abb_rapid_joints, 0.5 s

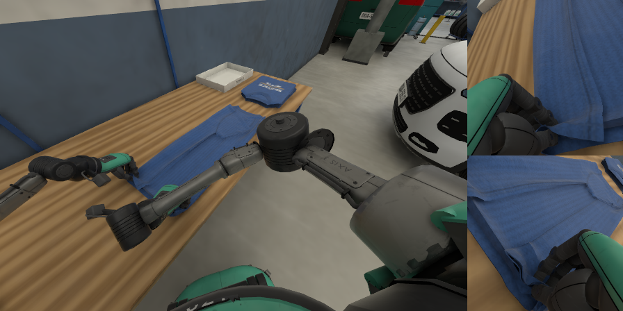R joints 82 -2 -108 100 -139 102 -50, 378 96 21, 6 -2 -100, 92 -39 6, 0, tips 17 40 124, 22 56 125, 3 54 124, -12 52 122, -28 53 109. L joints 34 56 -39 100 64 -48 -6, 531 236 23, 6 -4 -100, -83 56 -7, 0, tips 14 -38 125, 22 -53 126, 1 -52 125, -13 -47 122, -27 -49 109. Torso joints 257. Base. Head -15 42. Camera 128 -22 509, 64 -19 -75, -26 -97 3
T_ROB_R: MoveAbsJ [82.1,-1.7,-107.7,99.5,-138.8,102.1,-50.5], vmax, fine, tool0;
T_ROB_R: g_MoveTo 0.0;
T_ROB_R: Set_thumb [16.9,40.3,124.0];
T_ROB_R: Set_index [22.0,55.9,124.6];
T_ROB_R: Set_middle [3.0,54.3,123.7];
T_ROB_R: Set_ring [-12.4,51.9,121.7];
T_ROB_R: Set_little [-27.8,53.1,109.3];
T_ROB_L: MoveAbsJ [33.9,56.4,-39.1,100.5,63.5,-48.2,-5.7], vmax, fine, tool0;
T_ROB_L: g_MoveTo 0.0;
T_ROB_L: Set_thumb [14.1,-38.5,125.3];
T_ROB_L: Set_index [22.1,-52.8,126.3];
T_ROB_L: Set_middle [1.1,-52.1,125.2];
T_ROB_L: Set_ring [-12.7,-47.4,121.9];
T_ROB_L: Set_little [-27.1,-49.0,109.3];
Set_torso [257.5];
Set_base [0.0,0.0,0.0];
Set_head [-15.0,42.1];

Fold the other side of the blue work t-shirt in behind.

T_ROB_R: MoveAbsJ [82.3,-1.4,-107.4,99.4,-138.5,101.8,-51.0], vmax, fine, tool0;
T_ROB_R: g_MoveTo 28.4;
T_ROB_R: Set_thumb [14.7,22.7,124.1];
T_ROB_R: Set_index [20.8,71.1,125.3];
T_ROB_R: Set_middle [4.0,71.3,124.9];
T_ROB_R: Set_ring [-12.4,68.1,121.7];
T_ROB_R: Set_little [-27.8,71.4,109.5];
T_ROB_L: MoveAbsJ [34.7,55.7,-39.4,99.8,63.5,-49.1,-5.7], vmax, fine, tool0;
T_ROB_L: g_MoveTo 27.5;
T_ROB_L: Set_thumb [14.8,-22.1,124.8];
T_ROB_L: Set_index [21.2,-70.1,126.0];
T_ROB_L: Set_middle [4.3,-69.2,125.2];
T_ROB_L: Set_ring [-13.2,-69.3,121.8];
T_ROB_L: Set_little [-28.1,-72.3,109.8];
Set_base [-0.1,0.1,0.0];
